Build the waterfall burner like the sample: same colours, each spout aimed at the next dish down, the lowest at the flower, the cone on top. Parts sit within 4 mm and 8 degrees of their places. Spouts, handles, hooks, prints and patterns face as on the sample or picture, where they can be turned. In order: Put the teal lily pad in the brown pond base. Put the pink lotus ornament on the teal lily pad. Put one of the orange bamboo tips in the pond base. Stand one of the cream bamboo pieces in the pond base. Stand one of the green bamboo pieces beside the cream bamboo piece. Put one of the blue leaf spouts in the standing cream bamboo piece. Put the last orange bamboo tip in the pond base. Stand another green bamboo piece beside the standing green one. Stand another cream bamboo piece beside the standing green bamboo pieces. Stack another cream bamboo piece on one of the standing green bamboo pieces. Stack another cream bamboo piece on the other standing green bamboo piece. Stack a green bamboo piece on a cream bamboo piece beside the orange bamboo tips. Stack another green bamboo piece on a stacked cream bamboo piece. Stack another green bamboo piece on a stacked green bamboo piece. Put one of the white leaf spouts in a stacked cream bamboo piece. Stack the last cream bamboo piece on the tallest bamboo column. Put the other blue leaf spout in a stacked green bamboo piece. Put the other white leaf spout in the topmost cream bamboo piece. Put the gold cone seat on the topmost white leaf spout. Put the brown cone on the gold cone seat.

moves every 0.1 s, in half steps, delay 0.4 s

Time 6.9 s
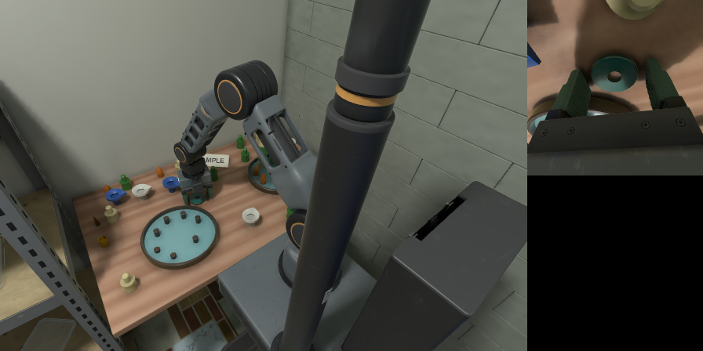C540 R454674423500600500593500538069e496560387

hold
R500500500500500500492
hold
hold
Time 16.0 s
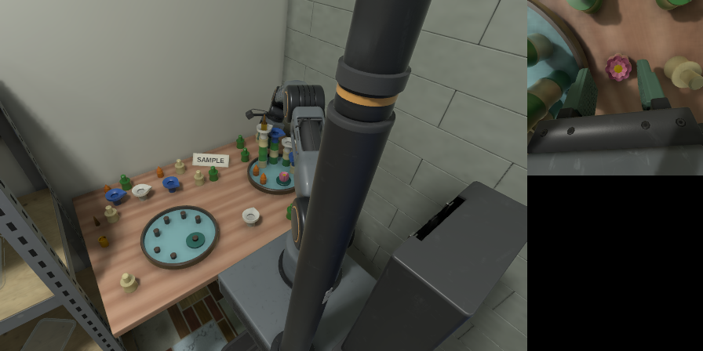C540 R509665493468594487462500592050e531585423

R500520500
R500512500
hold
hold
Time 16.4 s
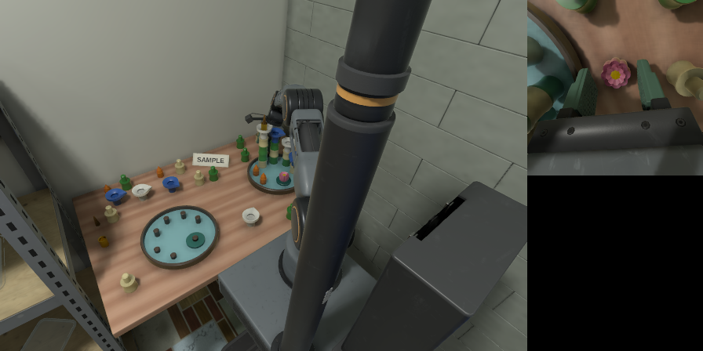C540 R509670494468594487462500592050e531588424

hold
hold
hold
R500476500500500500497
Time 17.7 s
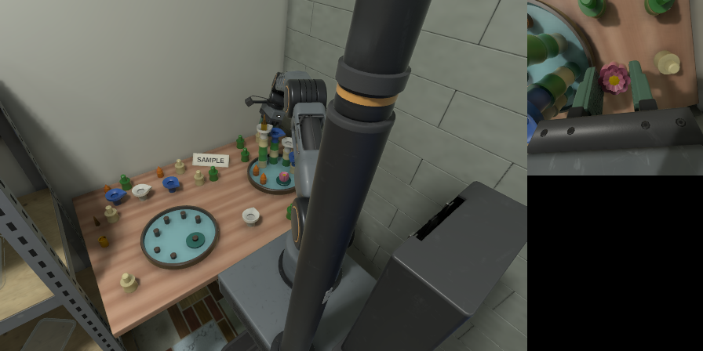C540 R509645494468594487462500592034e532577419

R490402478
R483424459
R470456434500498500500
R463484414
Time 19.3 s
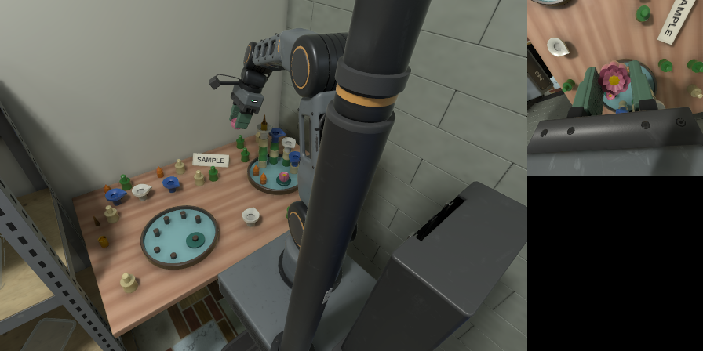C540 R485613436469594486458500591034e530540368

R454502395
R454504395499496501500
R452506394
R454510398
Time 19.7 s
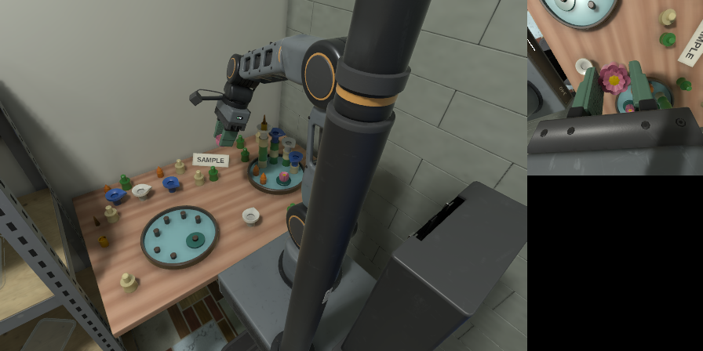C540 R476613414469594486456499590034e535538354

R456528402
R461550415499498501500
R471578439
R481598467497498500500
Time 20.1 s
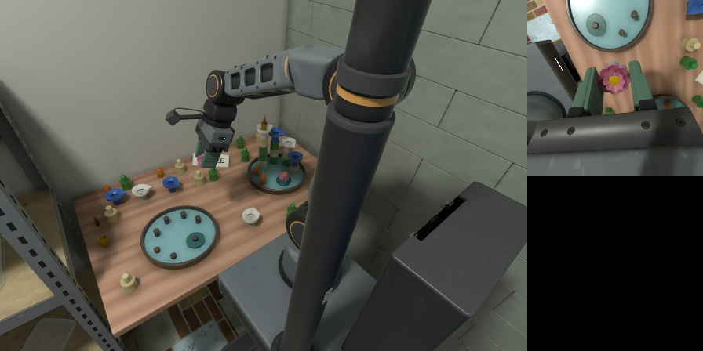C540 R467615392469594485455499589034e542538347

R492610488
R497612497500498500500
R499610501
R499602501500498500500
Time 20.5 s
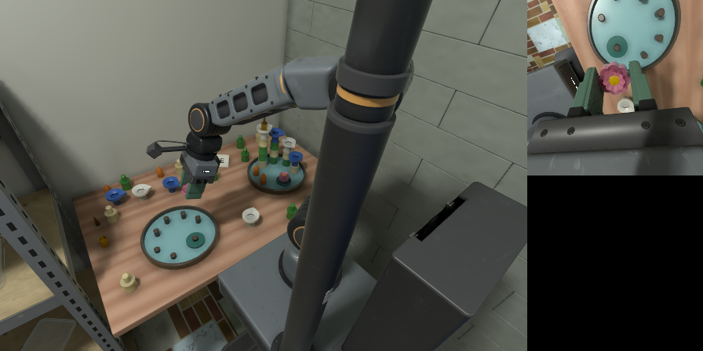C540 R461630378469594484454500589034e539538350

R499580501
R500552503
R501526501
hold
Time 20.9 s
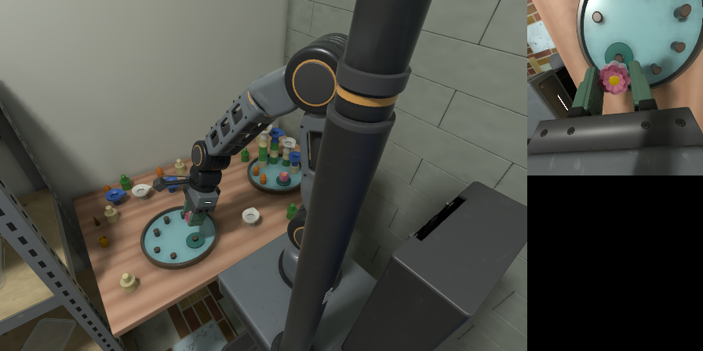C540 R461653378470594484453500588034e522540359

R500500500
hold
R499502501
R499512501
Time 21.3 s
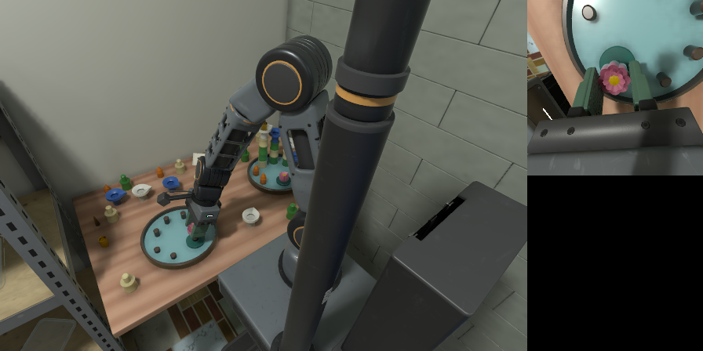C540 R461660378470594484453500588034e516542363

R499522501
R499524501
R499520501
R500518500
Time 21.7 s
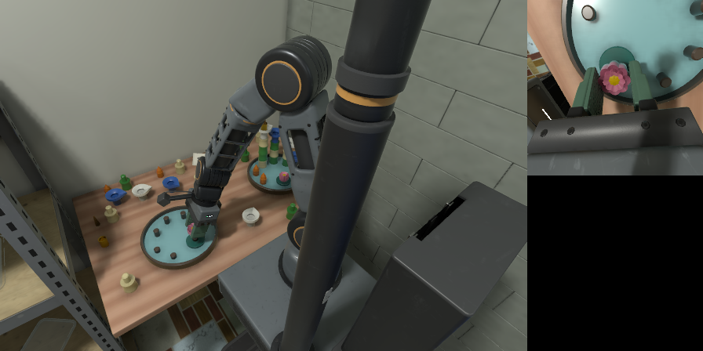C540 R461661378470594484453500588034e515542364

R500516500
R500514500
R500512500
hold
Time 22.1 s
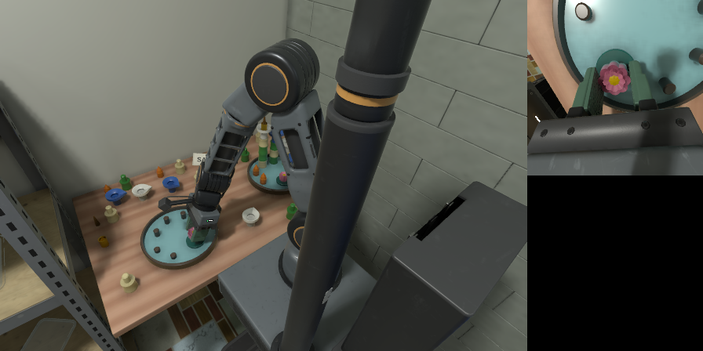C540 R461665378470594484453500588034e511544366

hold
R500502500500500500510
R500500500
hold
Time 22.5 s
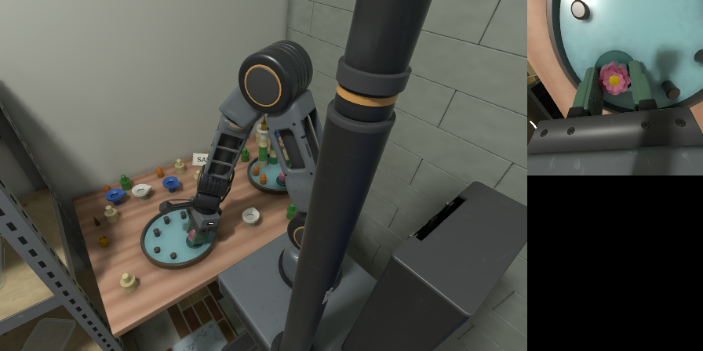C540 R461667378470594484453500588034e509545367

hold
R500498500
hold
hold
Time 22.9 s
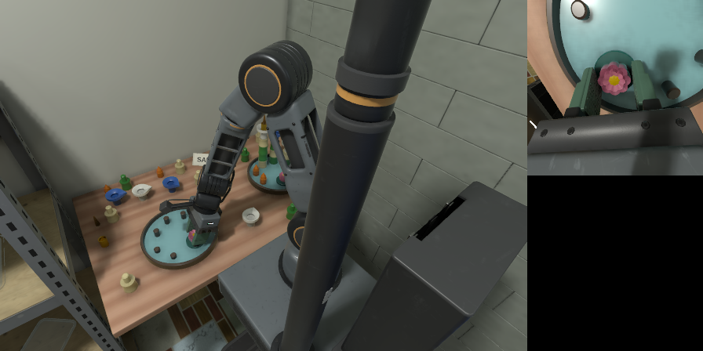C540 R461667378470594484453500588044e509545367

hold
R500478500
R499454501500500500495
R494432510501504499500
R486430525501508496500
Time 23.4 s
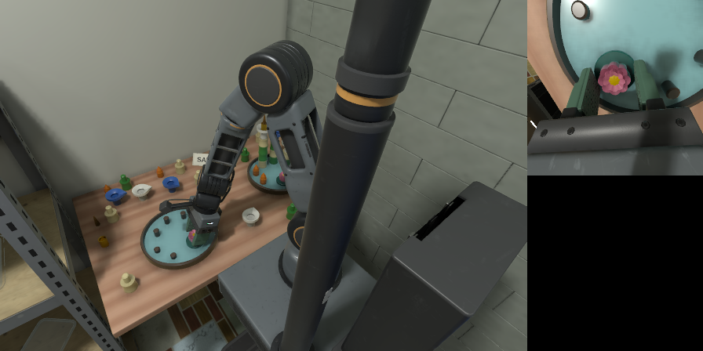C540 R461667378470594484453500588044e510545367

R473454551502516494500
R459482576504524493500
R448504593504532490500
R445510596503536487500
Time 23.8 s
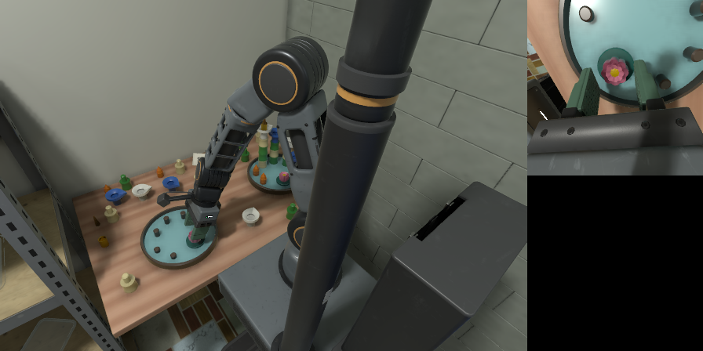C540 R460657379470594485454500589044e519541362

R445512596503540487500
R447512597503542487500
R447512597502544486500
R446512594500544484500
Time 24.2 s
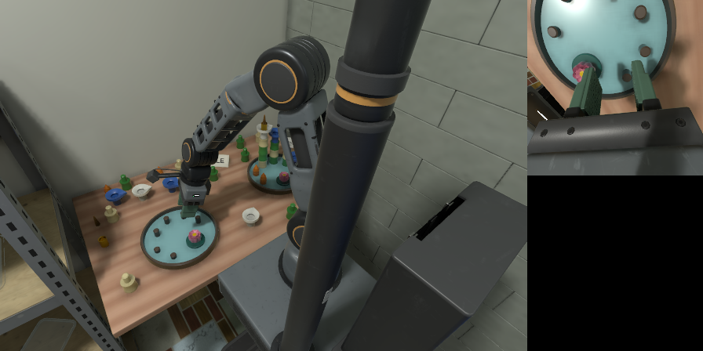C540 R451653395474596492471500596039e511544369

R445512596500544484500
R445512596499544486500
R446512594498542487500
R448512593496538489500
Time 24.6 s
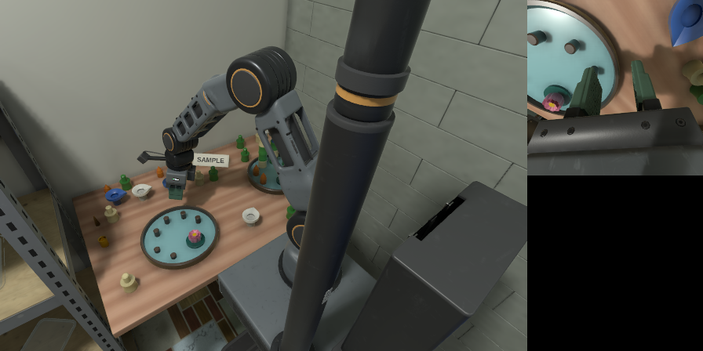C540 R440655415483599500501500600039e499553379

R450512587495530490500
R454512579497524492500
R464514559498518496500
R476512540499512499500
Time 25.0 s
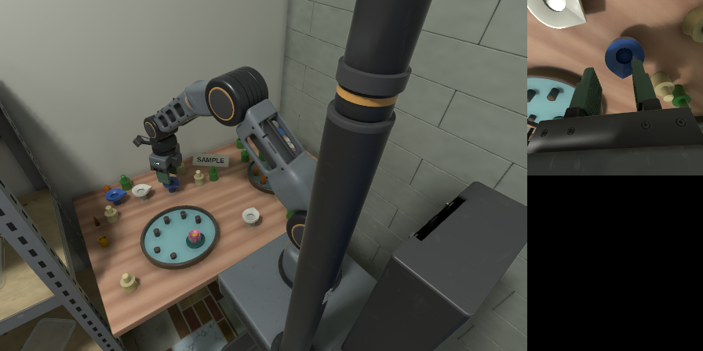C540 R428658435494600502531500595039e488569390

R488506519500504500500
R495502506
hold
hold
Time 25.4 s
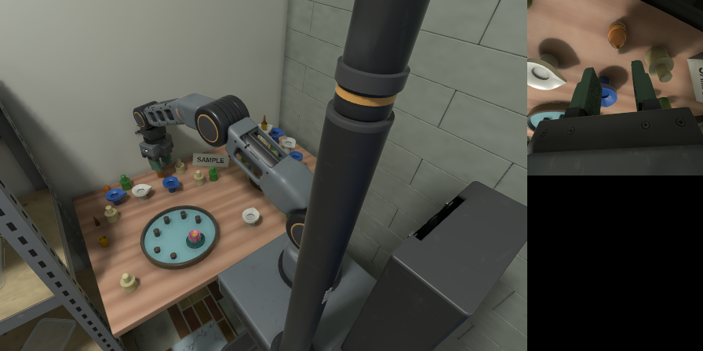C540 R419661449500600500546500589039e481588398

R499508499
R497516497
R497528497
R497534500
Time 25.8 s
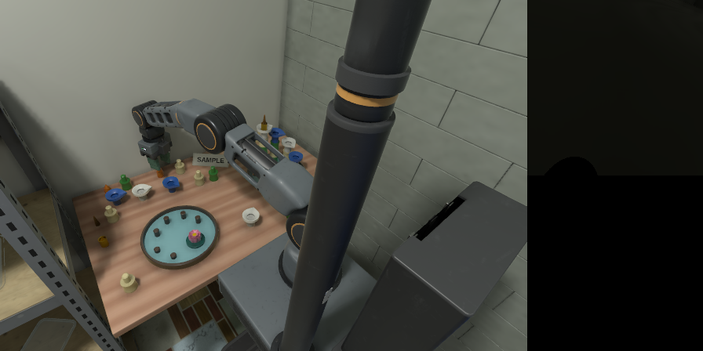C540 R418661451500600500547500588039e481589399

R500538500
R500534500500500500476
R500526500
R499512501
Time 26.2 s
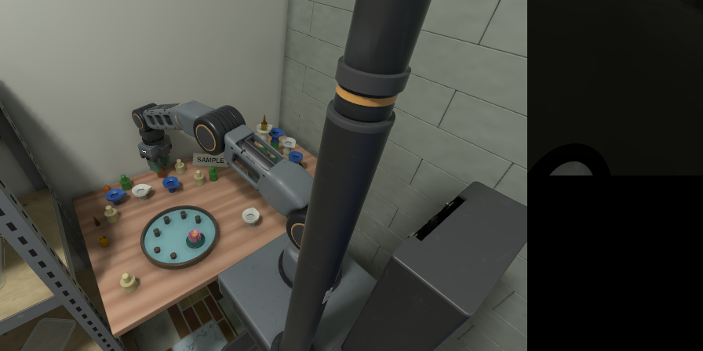C540 R418665451500600500547500589039e480592399

R501504501
hold
hold
hold
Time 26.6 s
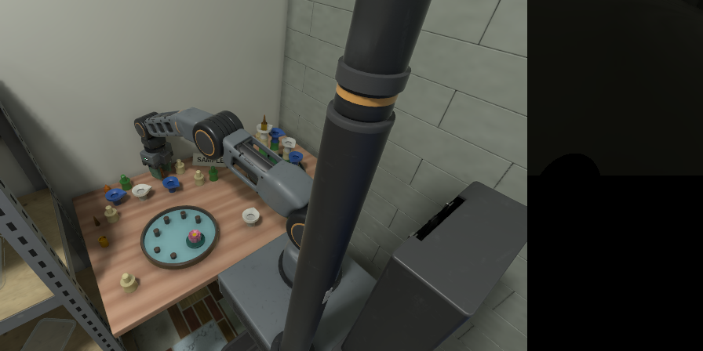C540 R417671451500600500547500588032e479595400

hold
R500500500500500500490
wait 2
R500478497
R501452490500498500500
R508434464500488500500
R516436437500474500500
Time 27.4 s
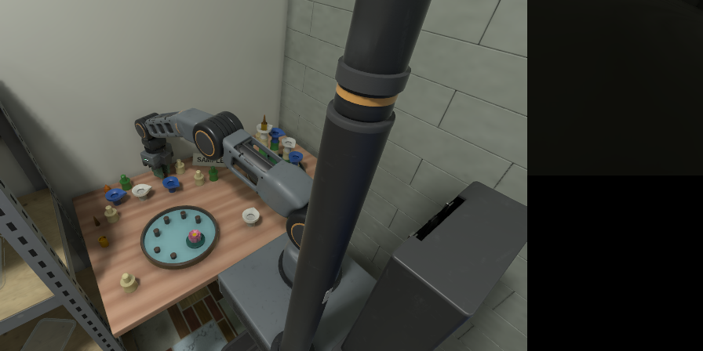C540 R418672451500600500547500588022e479595400

R521452412500462500500
R525472396500454500500
R527490391499448499500
R527496388499444499500
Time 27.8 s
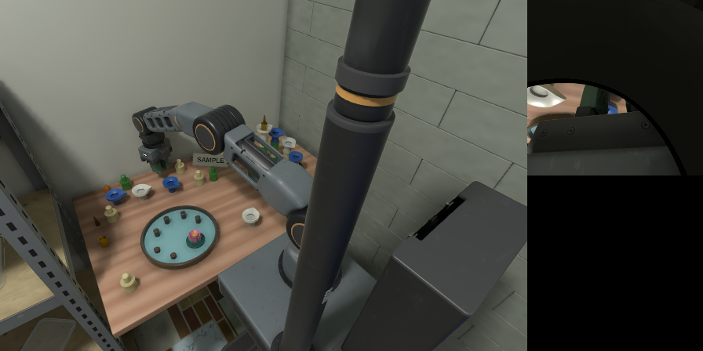C540 R419662446500600500541500591022e482582395

R527500388499440499500
R527498388500438500500
R526498389500438500500
R527498388499440499500
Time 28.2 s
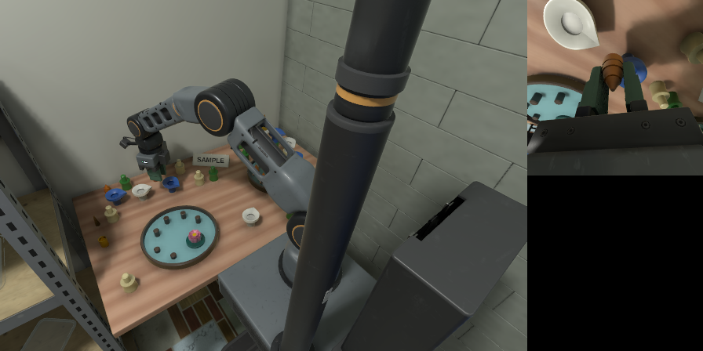C540 R424657425500600500508500600022e487565383

R527500385499442499500
R526502389500448500500
R525508396500456500500
R521514407499464499500
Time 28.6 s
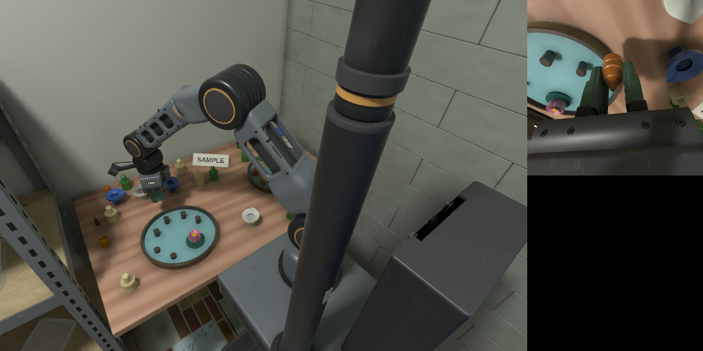C540 R430656401499600500464499593022e493555371

R514522433499474499500
R508526461500486500500
R503520484500494500500
hold
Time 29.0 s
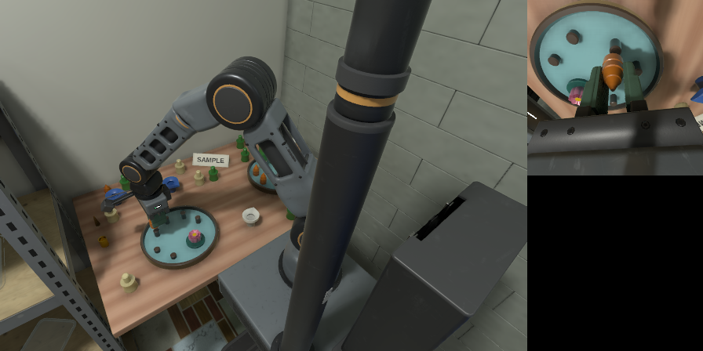C540 R436657379499600500434499575022e497550361

hold
hold
R500510500
R499520499
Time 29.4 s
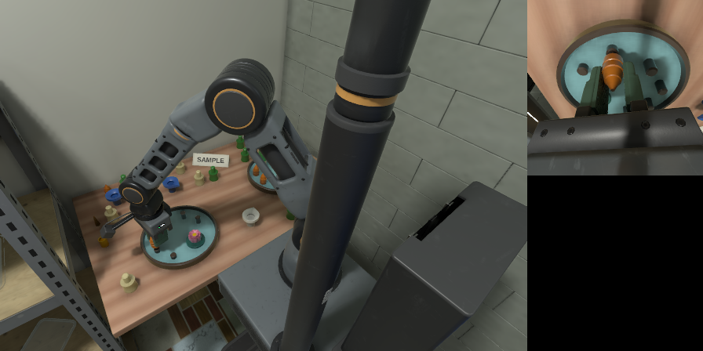C540 R438662371500600500427500568022e495550360

R499526499
R499526501
R501522501
R500514500
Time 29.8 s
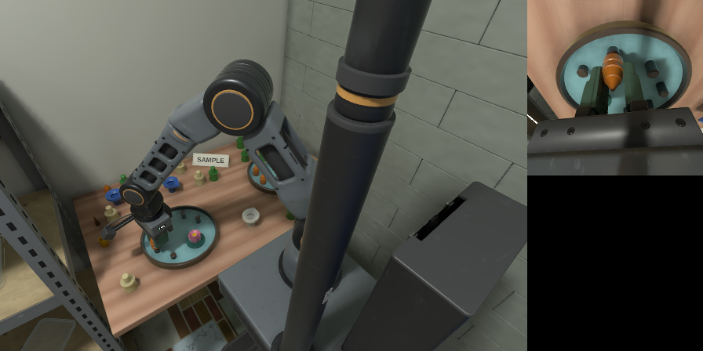C540 R438664371500600500427500568022e494551360

hold
hold
R500502500500500500511
R500500500
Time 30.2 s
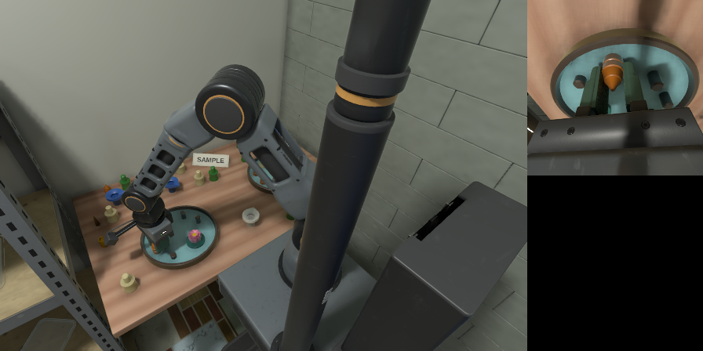C540 R438668371500600500427500568022e491553360

hold
hold
hold
hold
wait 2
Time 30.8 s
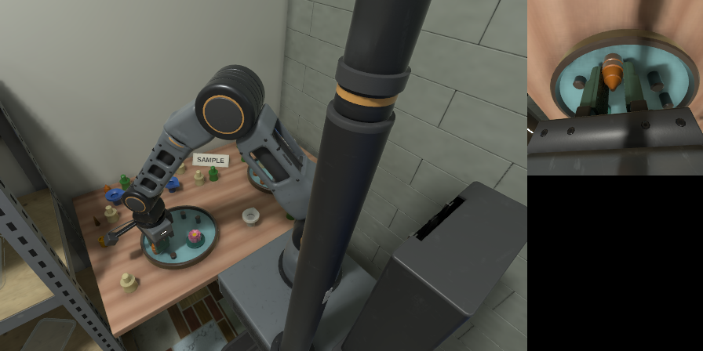C540 R438668371500600500427500568027e491553360

R500476500
R499452501
R491436508500506500500
R476438519500514500500
R447460536500532500500
